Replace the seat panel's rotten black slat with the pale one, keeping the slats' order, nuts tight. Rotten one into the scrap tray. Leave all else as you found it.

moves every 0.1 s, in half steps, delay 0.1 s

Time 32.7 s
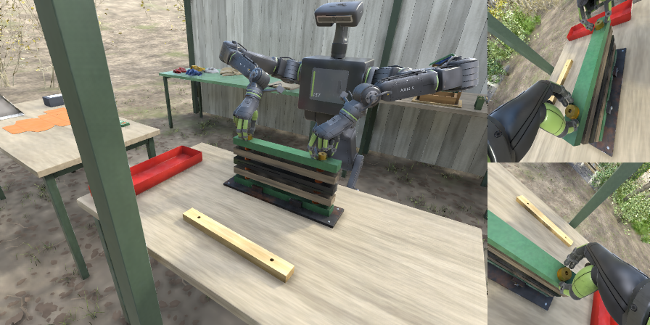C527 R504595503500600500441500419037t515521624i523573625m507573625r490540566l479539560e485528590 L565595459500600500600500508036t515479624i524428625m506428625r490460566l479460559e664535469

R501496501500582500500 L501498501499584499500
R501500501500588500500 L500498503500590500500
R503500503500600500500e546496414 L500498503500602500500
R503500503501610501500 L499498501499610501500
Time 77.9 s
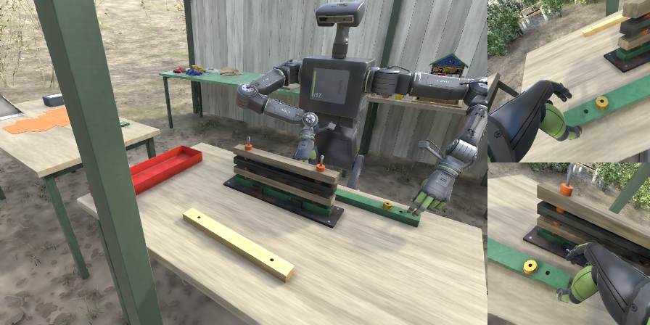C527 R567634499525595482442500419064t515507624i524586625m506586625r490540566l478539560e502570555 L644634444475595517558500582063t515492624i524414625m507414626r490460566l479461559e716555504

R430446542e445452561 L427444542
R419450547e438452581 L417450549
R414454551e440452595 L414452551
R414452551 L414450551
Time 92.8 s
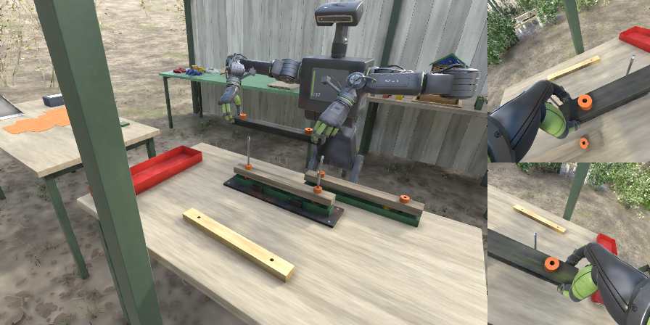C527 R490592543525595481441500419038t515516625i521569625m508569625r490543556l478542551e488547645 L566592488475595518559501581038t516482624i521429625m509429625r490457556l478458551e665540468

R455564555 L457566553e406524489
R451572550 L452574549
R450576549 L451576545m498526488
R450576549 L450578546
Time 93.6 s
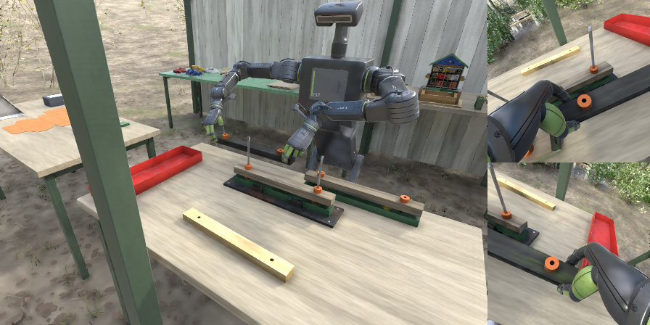C527 R468624565526595482441501419038t515516625i521569625m508569625r490543556l478542551e498557660 L544624510475595518560500580038t516482624i520429625m507429625r490457556l478458551e627558468

R475546547e504496504 L477548548
R489532556 L489534556
R499522561 L499526561
R506524551t506557472i499470488m497471486 L505526550
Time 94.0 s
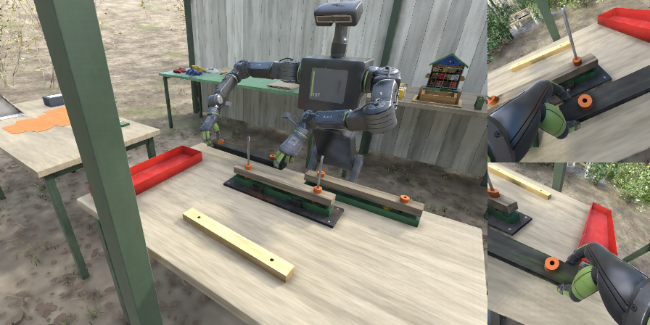C527 R463634576525595482441500419038t515516625i521569625m508569625r490543556l478542551e499556662 L539634521475595518559500581038t516482624i521429625m510429625r490457556l478458551e614568474

R505528536500498500500 L505528536
R504536516e489494491 L505536517
R501538504i503467487m502473488e480494478 L506542503
R500532500e482496481 L504536499
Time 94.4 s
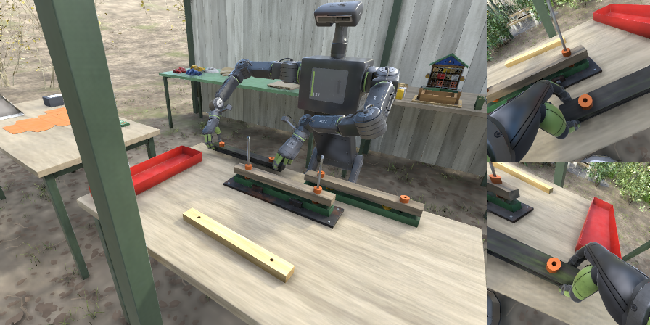C527 R464642583525595482442500419038t512516624i516569625m502569625r490543556l478542551e501556664 L539642528475595518559500581038t517482624i521429625m510429625r490457556l478458551e610576479

R499520499e485496484 L503522497
R503516500i498471488m504474488e488498487 L503516500
R504512502t504547482i498478492m503480492e492498491 L503512500t504453481i499522493m496521492
Rt500517497i500492498m500493498e495498494 Lt501483497i500508499m498507498
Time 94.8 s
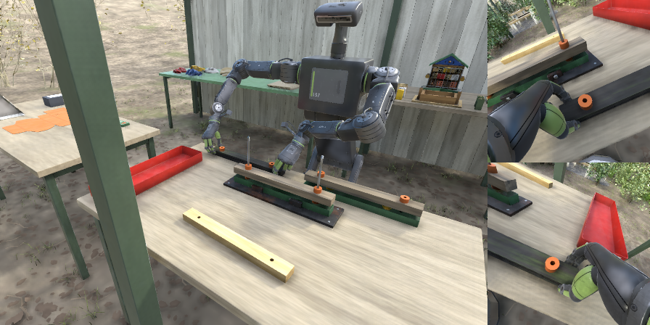C527 R463648583525595482441500419038t515516624i523569625m504569625r490543556l478542551e498556660 L539648528475595519559500581038t517482624i521429625m510429625r490457556l478458551e610579480

R504498499t499499500i500501500m497500500 Lt500501500i500499500m501499500
Rt500497500i499503500m498503500 Lt501503500i500497500m502497500
R503498500500500500500t500496499i499505500m498505500 L503502500499500499500t501504499i499495500m502495500
Rt501488499i500516500m500517500r500498504l501498502 Lt500514499i500482500m499485500r500500503l500502504
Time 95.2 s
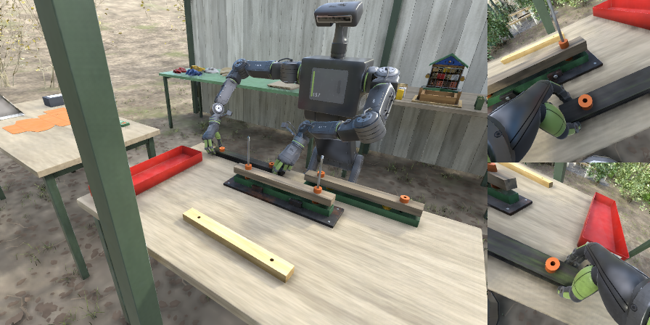C527 R463648583525595482441500419044t514513625i523572626m501572625r490543556l478542551e497556660 L539648528475595518559500581044t517485624i522426625m510426626r490457556l478458551e610580480

R503496500t501489499i501514500m503516500r500499504l501497503 Lt499512499i501487500m499489500r500501504l500501503
Rt501495500i501509500m503511500r500498507l501498505 Lt498506500i501493500m498493500r500502507l501502506
Rt500502501m504503500 Lt499499501m498499500r500501504l501500503
Rt500504501m503499500r500500504l500500503 Lt499497501i501501500r500499503l500500503
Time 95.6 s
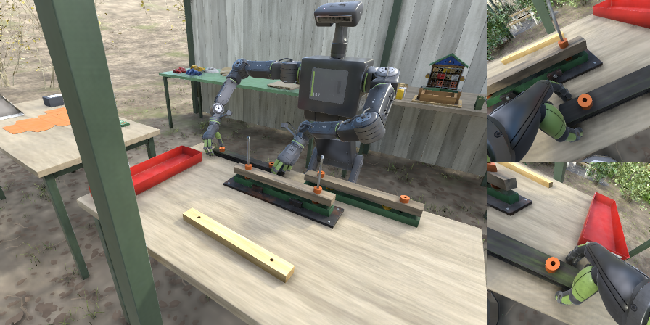C527 R463648583525595482441500419068t515503624i524586626m504587625r490541561l479539555e497556660 L539648528475595518559500581067t516496624i523414625m508414626r490459562l478460556e610580480

Rr500500502 Lr500500502l500500502
Rt500502500r500500502l500500502 Lt500498500m499500500r500500502
hold
Rr500500502l501500502 Lr500501501l501500501
Lr500501501
L504498499
R504496499 Lr500500501
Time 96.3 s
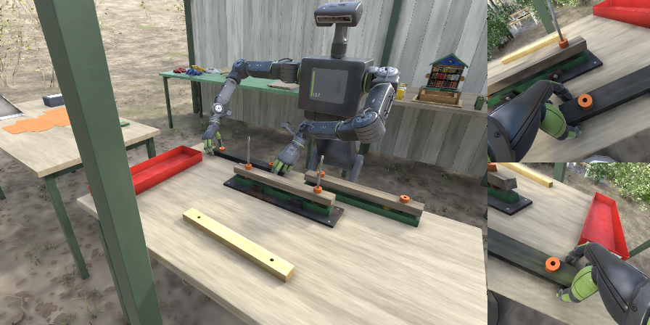C527 R463648583525595482441500419063t515508625i524586626m506586626r490541566l479539559e497556660 L539648528475595518559500581063t515492625i524414625m506414626r490460565l479460559e610580480

hold
hold
hold
R503484500 L503486500
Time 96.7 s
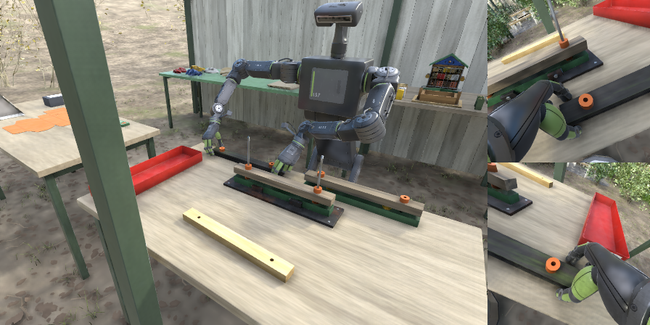C527 R463648583525595482441500419063t515508625i524586626m506586626r490541566l479539559e497556660 L539648528475595518559500581063t515492625i524414625m506414626r490460566l479460559e610580480

R503468500 L503470500e495480494
R504446502e518488519 L503448500e493468493
R503432500 L501434501e493460490
R503442500 L503444500
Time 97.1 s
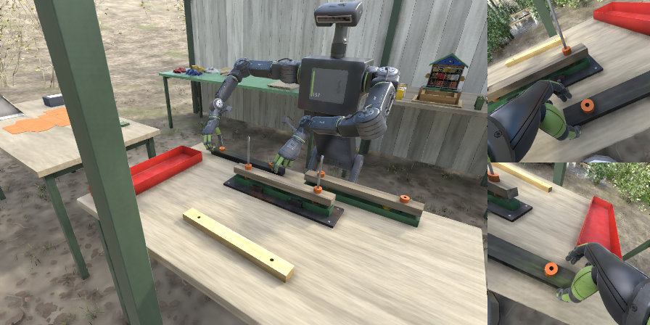C527 R463640583525595482441500419063t515508625i524586626m506586626r490541566l479539559e500554663 L539640528475595518559500581063t515492625i524414625m506414626r490460566l479460559e609576479

R504458499 L503460500
R509468492 L506468492
R515468481 L514468482
R526452466500502500500 L526452466
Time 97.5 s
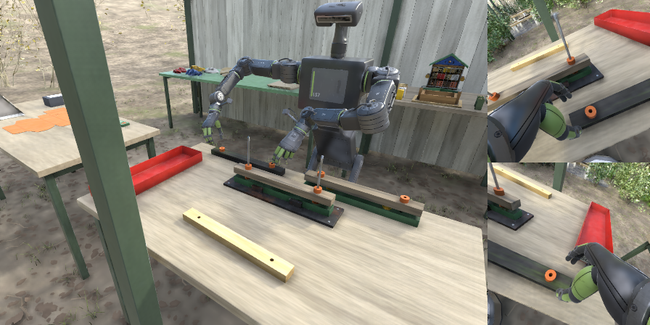C527 R464631582525595482441500419063t515508625i524586626m506586626r490541566l479539559e503553666 L540631527475595518559500581063t515492625i524414625m506414626r490460566l479460559e610570477

R535432452 L533432453501502501500e553444466
R539422445500502500500 L541424447e565436465
R542418442 L542420442e572432469
R544418441500502500500e489500485 L542418442500502500500
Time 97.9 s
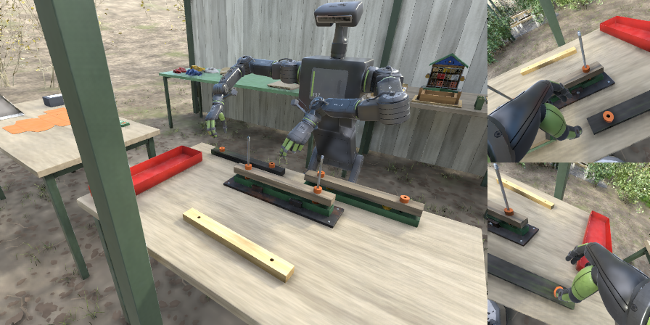C527 R471617571524595482440500420063t515508625i524586626m506586626r490541566l479539559e503551666 L547617516475595518559500580063t515492625i524414625m506414626r490460566l479460559e621560470

R542418442 L541418444
R541416441500502500500 L539416442500502500500
R542420440 L541420441
R540422434500502500500 L540422437500502500500
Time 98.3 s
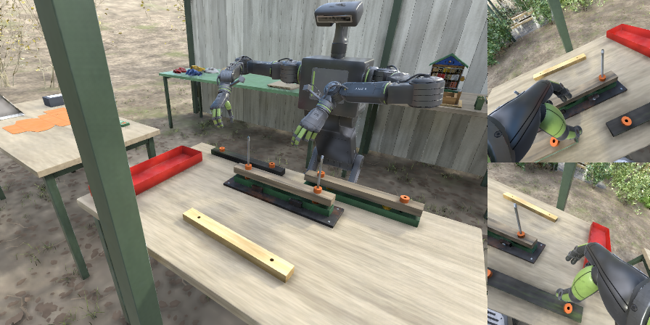C527 R480599558524595482439500421063t515508625i524586626m506586626r490541566l479539559e499552662 L556599503475595519561500580063t515492625i524414625m506414626r490460566l479460559e640546466

R534430428 L534430431
R524446416499502499500 L524448416500502500500
R513466401 L513466401
R503484394 L503484394
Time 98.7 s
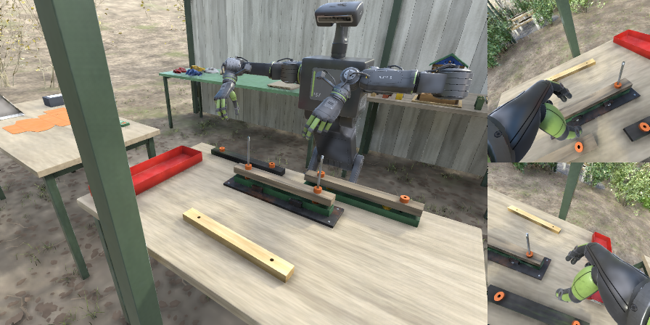C527 R486586541524595481438500421063t515508625i524586626m506586626r490541566l479539559e489551647 L562586486476595519562500579063t515492625i524414625m506414626r490460566l479460559e659540467

R499494392500502500500e464492392 L496494392500502500500e522504504
R496500395 L495500394e510504502
R495500396 L496498395e503504500
R495508399499502501500 L493508398
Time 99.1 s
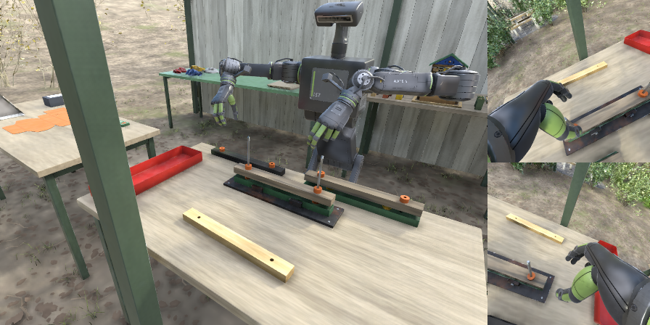C527 R484585517525595482438501422063t515508625i524586626m506586626r490541566l479539559e480550624 L560585462476595520562499578063t515492625i524414625m506414626r490460566l479460559e665541468

R493518403 L489516402499502501500
R490534412 L484534406
R485550421 L481548411
R485562433499502501500e509518435 L478560420
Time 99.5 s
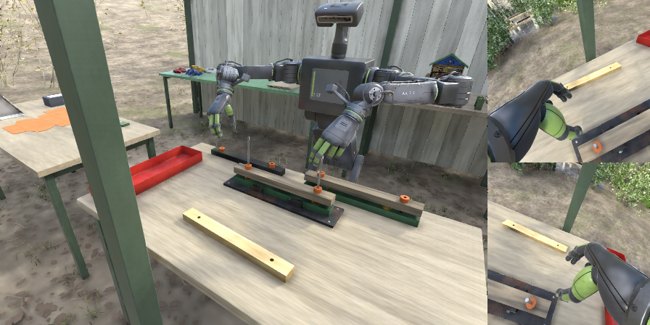C527 R482590496524595481437501422063t515508625i524586626m506586626r490541566l479539559e479552602 L557591440476595520563499577063t515492625i524414625m506414626r490460566l479460559e661545467

R484568441 L475566428e447534492
R483568445e515534445 L475568434e442530493
R482564451e517536447 L476562438
R487554465 L484552455
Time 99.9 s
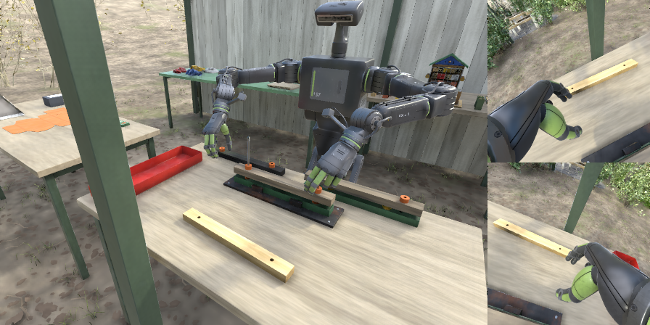C527 R478605482524595481437501423063t515508625i524586626m506586626r490541566l479539559e482556589 L551605424476595520563500577063t515492625i524414625m506414626r490460566l479460559e650551465

R492528480 L490528474497500500500
R499510493 L496510490
hold
R501498504
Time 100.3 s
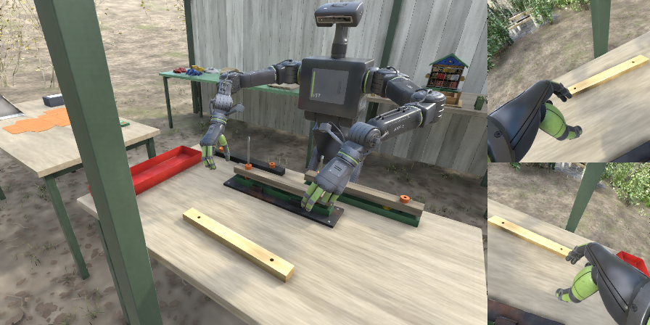C527 R477611478524595481437500423063t515508625i524586626m506586626r490541566l479539559e484560583 L549612418476595519563500577063t515492625i524414625m506414626r490460566l479460559e643557465

hold
L500498503
hold
R500500503
hold
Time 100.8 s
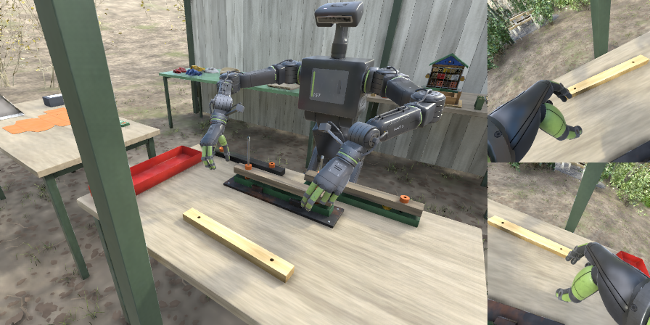C527 R477611478523595481436500423063t515508625i524586626m506586626r490541566l479539559e484561583 L549612418476595519563500577063t515492625i524414625m506414626r490460566l479460559e643557465

R498498504
hold
hold
hold
B503500500
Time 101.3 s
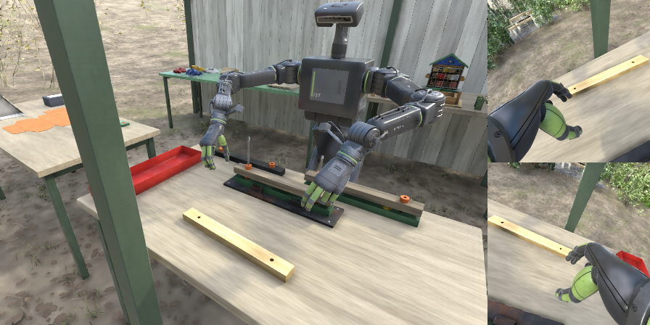C527 R476611478523595481436500423063t515508625i524586626m506586626r490541566l479539559e484561583 L549612418476595519563500577063t515492625i524414625m506414626r490460566l479460559e643557465

B510500500
B521500500
R499502496 B531500499
B539500499
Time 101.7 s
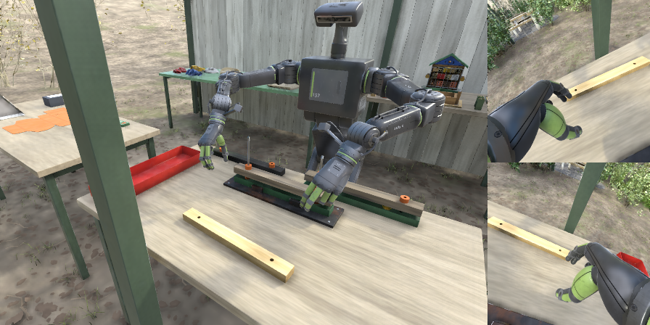C527 R474610475523595480436499423063t515508625i524586626m506586626r490541566l479539559e481561579 L547611416476595519563501577063t515492625i524414625m506414626r490460566l479460559e640557462

B544500499
B546500500
B545500500
B541500499
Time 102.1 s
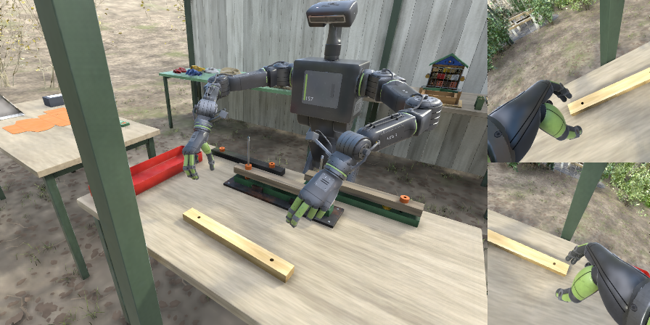C527 R462612459524595481436500423063t515508625i524586626m506586626r490541566l479539559e470561564 L535612399476595519563500577063t515492625i524414625m506414626r490460566l479460559e629557447

B535500499
B525500500
B515500500
hold
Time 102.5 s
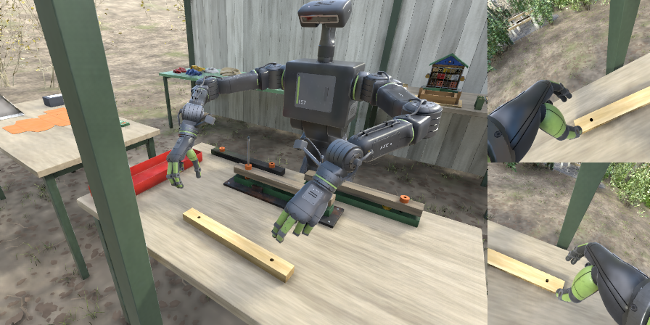C527 R453612447524595481436500423063t515508625i524586626m506586626r490541566l479539559e461561553 L525612387476595520564500577063t515492625i524414625m506414626r490460566l479460559e621557434

hold
hold
hold
hold
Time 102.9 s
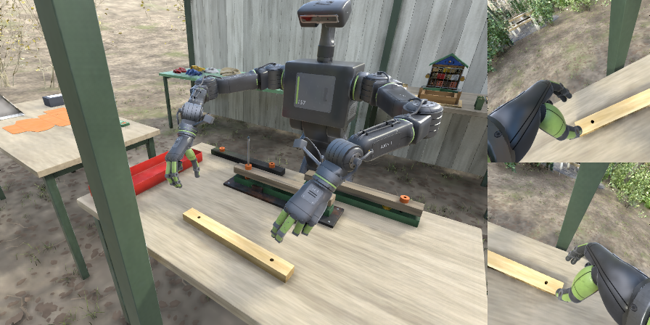C527 R453611447523595480436500423063t515508625i524586626m506586626r490541566l479539559e460561552 L526611387476595519564501577063t515492625i524414625m506414626r490460566l479460559e620556433

hold
hold
hold
hold
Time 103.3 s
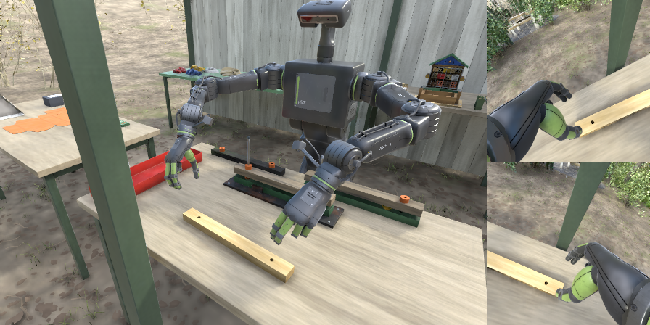C527 R452612446524595481436500423063t515508625i524586626m506586626r490541566l479539559e460561551 L525612386476595520564500577063t515492625i524414625m506414626r490460566l479460559e619557433

hold
R501512501 L503512503
R501530501 L503530503
R504554502 L503554503
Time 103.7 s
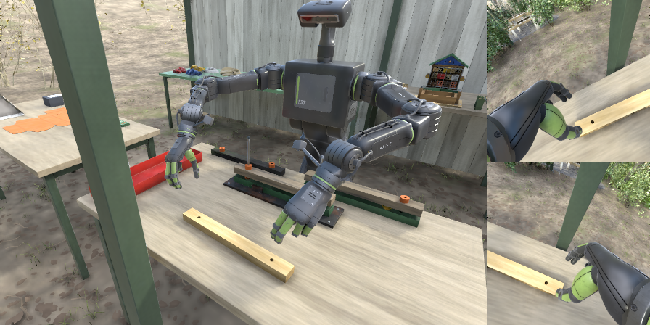C527 R453612446523595480436500423063t515508625i524586626m506586626r490541566l479539559e460561551 L525613386476595519564500577063t515492625i524414625m506414626r490460566l479460559e619557433

R507576505 L504574504
R507586505 L505586506
R506582503 L505580506
R506562503e512526489 L505560506e487528507
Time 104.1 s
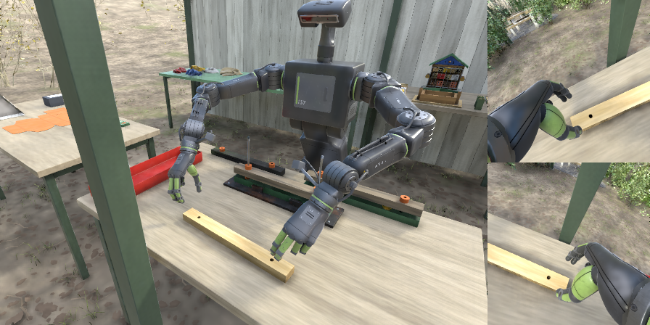C527 R453628446524595481436500423063t515508625i524586626m506586626r490541566l479539559e462569550 L526628387476595520564500577063t515492625i524414625m506414626r490460566l479460559e618565434

R504538504 L504538504
R501514504 L503512503
R503504503499500499500 L503502503
hold
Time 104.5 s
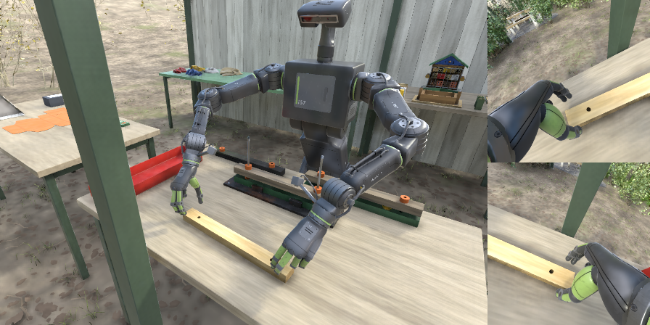C527 R454638447523595481436500423063t515508625i524586626m506586626r490541566l479539559e464573549 L526638387476595519564500577063t515492625i524414625m506414626r490460566l479460559e616570435

hold
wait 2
L501498504
L500496506
L501496504
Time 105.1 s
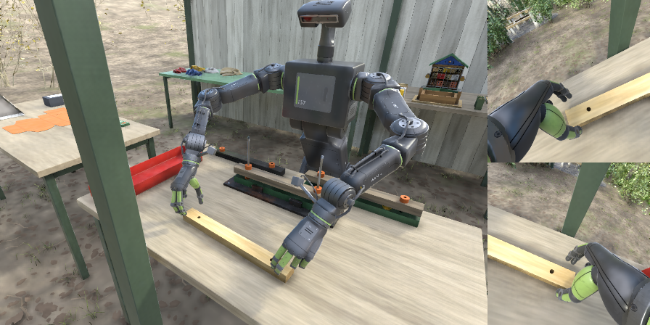C527 R454638447524595480436500423063t515508625i524586626m506586626r490541566l479539559e464573549 L526638387476595519564500577063t515492625i524414625m506414626r490460566l479460559e616570435

hold
hold
hold
R496506501500498500500 L500506503500498500500
R492516500 L498514504500496500500
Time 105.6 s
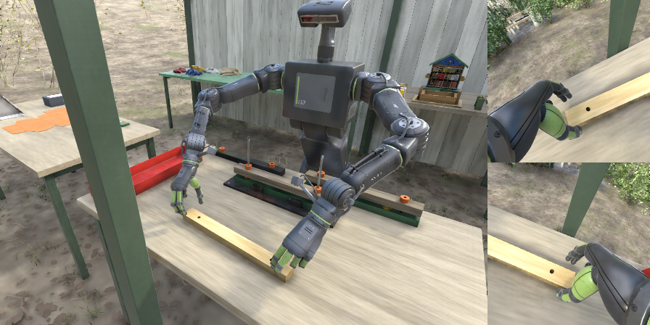C527 R454638447524595480436500423063t515508625i524586626m506586626r490541566l479539559e464573549 L526638387476595519564500577063t515492625i524414625m506414626r490460566l479460559e616570435

R494530500500498500500 L498528504
R497536500t500504500i500496500m500495500 L500534503t500496500i500505500m500505500
R500534500 L500532503
R501524501t500504500i500496500m500495500 L503524503t500495500i500505500m500505500
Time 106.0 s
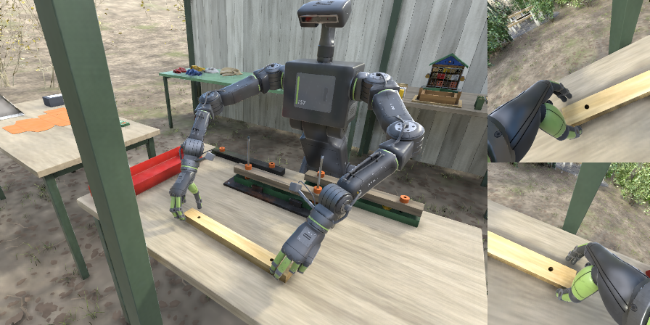C527 R452644446524595481438500422062t515508625i524585626m506585626r490541566l479539559e465576547 L526644388476595519562500578062t515492625i524415625m506415626r490460566l479460559e614573436

R503510503t500504500i500496500m500495500 L503510503t500496500i500505500m500506500
Rt500504500i500496500m500495500 L500500503t500496500i500505500m500506500
Rt500504500i500495500m500495500 L500496503t500496500i500505500m500506500
Rt500504500i500495500m500495500 Lt500496500i500505500m500506500
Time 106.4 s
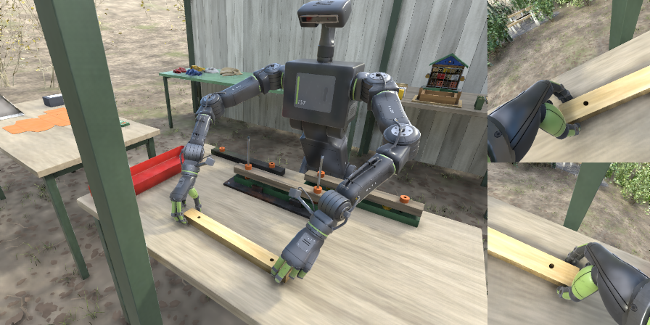C527 R452648446524595481438500422051t515513625i524579626m506578626r490541566l479539559e466578547 L526647388476595519562500578049t515486625i524422626m506423626r490460566l479460559e613575437

Rt500504500i500494500m500495500 Lt500496500i500505500m500506500
Rt500499500i500494500m500495500 Lt499500500i500505500m500500499
Ri500494500m500499500 Lt500499500i500501500m500502499
Rt501512498i500495499m500495498r500500499 Lt501477495i499510498m500512496r500500499l500500499
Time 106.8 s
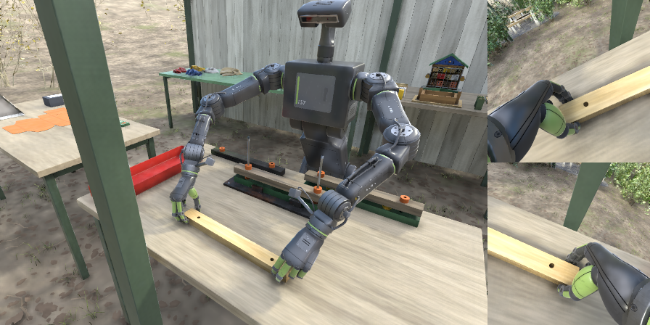C527 R452648446524595481438500422043t515515625i524573626m506574626r490541566l479539559e466578547 L526647388476595519562500578043t515485625i524427626m506427626r490460566l479460559e613575437

Rt503537490i498486496m500485494r500500497l500501498 Lt504455484i498521494m499522492r500500497l500500497
Rt506554476i497476491m499476489l500500497 Lt507443472i497529490m499528487
Rt507556472i497472489m499473487r500500497 Li497528489r500500497
Rt507556472i497470489m499471487r500500497l501500498 Lt507444471i496530488m498530486r500500497l501499498
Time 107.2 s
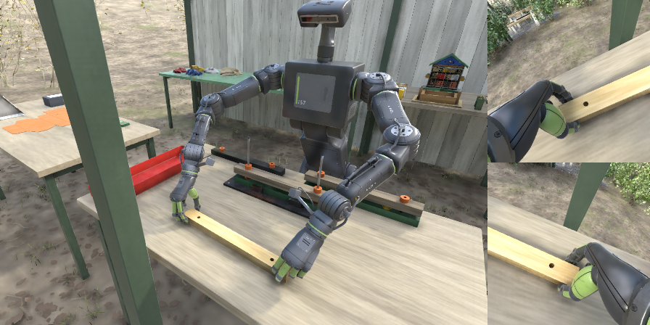C527 R452648446524595481438500422039t515518624i523572625m506572625r490541564l479539558e466578547 L526648388476595519562500578038t516481624i524428625m507428625r490460564l479460557e613575437

Rr500500497l501501498 Ll501499498
Rt506556471r500500497l501501498 Li495530489r500500497l500499498
R506496500r500500497l500500498 L501496504
R506494500t507556471l500500498 Lr500499497l500500498
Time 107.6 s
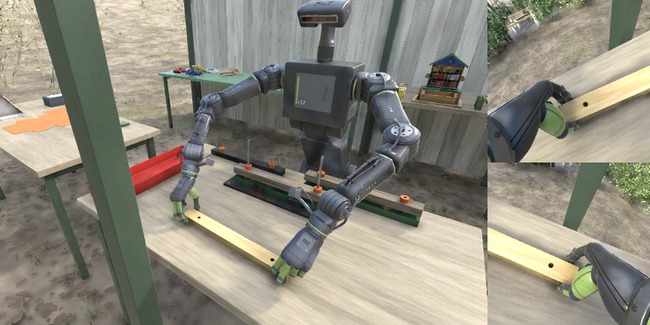C527 R452648446524595481437500422038t516518624i525571625m512571625r490541561l479540555e466578547 L526647388476595519562500578038t514482624i524429625m502429625r490460560l479459554e613575437

Rm493471487r500501497l500500498
Lr500499498l500499498
hold
Rr500501498l500501499 Lr499499498l500499498
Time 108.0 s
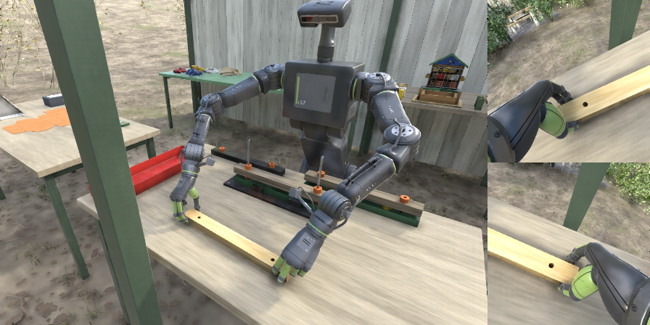C527 R452648446524595481437500422038t516518624i524571625m511572625r490541557l479540552e466578547 L526647388476595519563500578038t514482624i523429625m502429625r490459557l478459552e614575437

R503490503 L500490503
R503480503 L500480503
R504462502 L501462504
R506444503 L501444507
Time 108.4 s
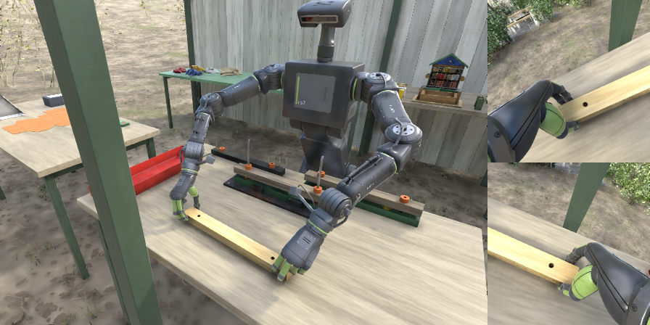C527 R452645446524595481437500422038t516518624i524571625m511572625r490542556l478541551e466578547 L526645388476595519563500578038t514482624i523429625m502429625r490458556l478458551e614574436

R508428509499498501500e482462513 L507428513500498500500e522456488
R515420519 L512420522e532446487
R521414529500498500500t509556470m494470486r499501500l500501499 L520416533500498500500
R527408538 L527410544
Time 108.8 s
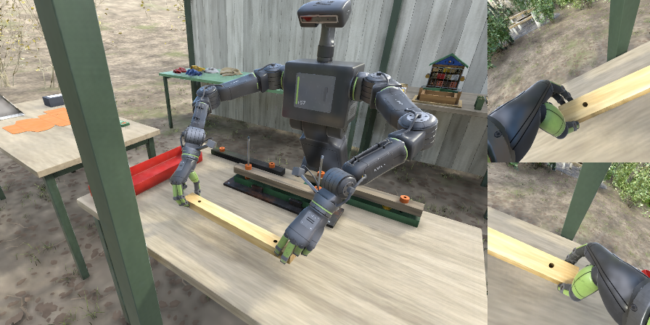C527 R454630449524595480438499422038t515519624i524571625m511572625r490542556l478541551e462570552 L528630390476595519562501578038t514482624i523429625m501429625r490458556l478458551e620565434

R531402542500496500500 L531404548501496501500
R532404544 L532406549
R529404544501498499500e487456542 L532406549501498499500
R529404544500498497500e490454536 L530406551501498499500e545456508
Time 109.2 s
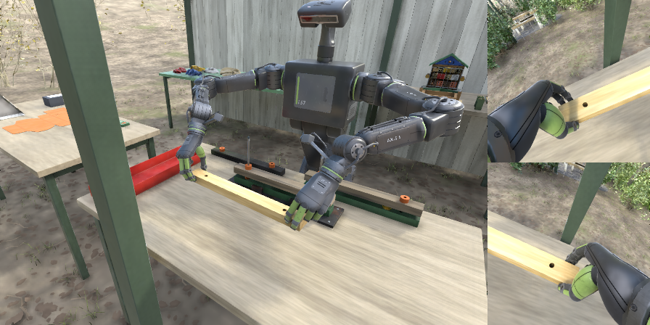C527 R461610458524595481439499421038t515519624i524572625m509572625r490543556l478542551e458562562 L535610400475595518561501579038t513482624i523429625m501429625r490458556l478458551e634555433

R532406547501496499500 L532406552500496500500e542454510
R535406550 L535408555t508444471m503531486r500499500
R542422557501498499500 L541424563501498499500
R547436566 L548438573
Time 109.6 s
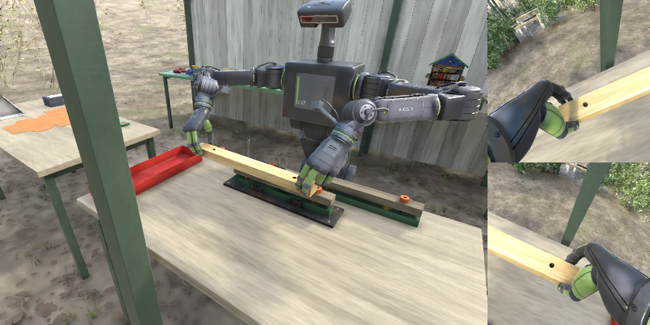C527 R467591468524595481441499419038t515519624i524572625m509572625r490543556l478542551e456553571 L542591411475595518559501581038t514481624i524429625m506428625r490458556l478458551e644546436

R554460573 L553460584i496531488m496529487
R556478579e502490558 L556480590
R555492577e503494560 L556492587
R548498570e505498553 L551498576m502531485
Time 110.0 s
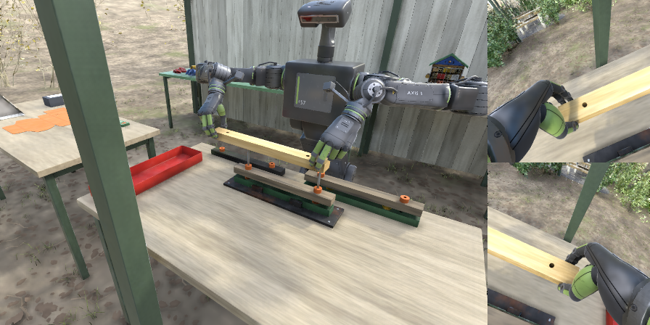C527 R479584484525595482441499419038t515519624i524572625m509572625r490543556l478542551e456550583 L554584428475595517559501581038t512481624i523429625m502428625r490457556l478458551e657544440

R539500554500500500500e506498538 L541502560
R524500535 L525500539
R513500518 L513500523t509444470m499530486
hold
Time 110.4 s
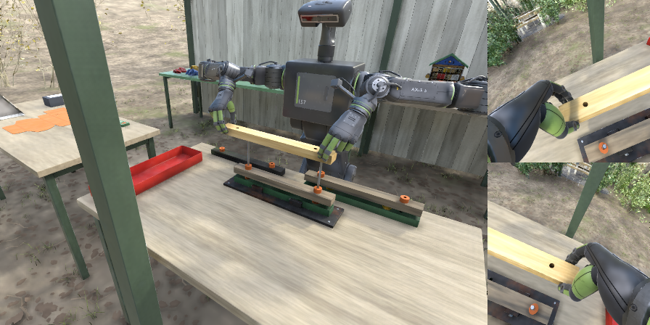C527 R486585494524595481442499419038t515519624i524571625m509572625r490543556l478542551e457549592 L562585439475595517558501581038t514482624i524429625m507429625r490457556l478458551e665545445

L500498506m497529487
hold
hold
B496500500
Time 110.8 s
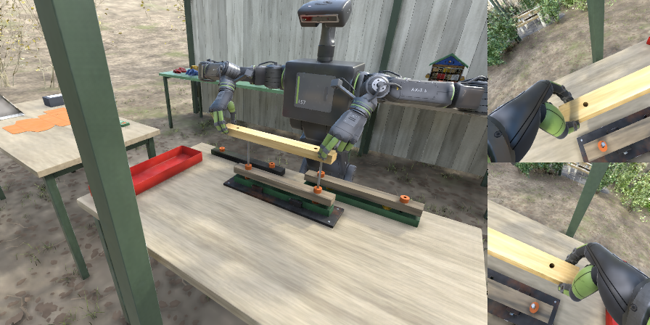C527 R486585494525595482442500419038t515519624i524571625m509572625r490543556l478542551e457550593 L562585439475595518558500581038t515482624i525429625m512429625r490457556l478458551e666545445

B486500500
B471500500
Lt510443470 B458500499
Rt511556470 B448500499
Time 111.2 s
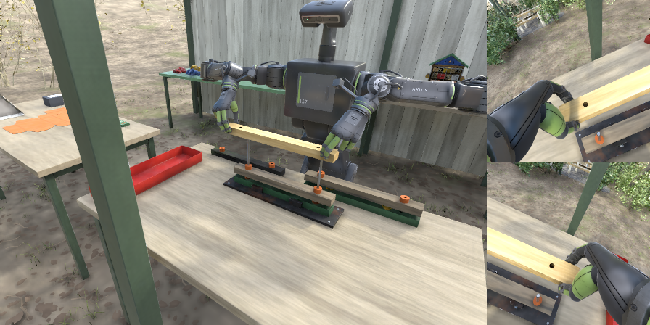C527 R490585500525595482442500419038t515519624i523571625m509572625r490543556l478542551e461549598 L566586445475595518558499581038t515482624i525429625m512429625r490457556l478458551e669545450

B445500499
B447500499
B454500499
B465500500
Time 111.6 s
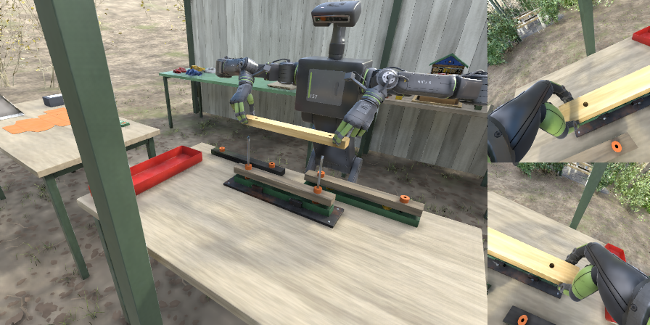C527 R505584522524595481441499419038t515519624i524571625m509572625r490543556l478542551e475549617 L581584466475595517559501581038t515482625i525429625m512429625r490457556l478458551e683545469

B481500500
R496502490
Lt511443469m493529486
hold
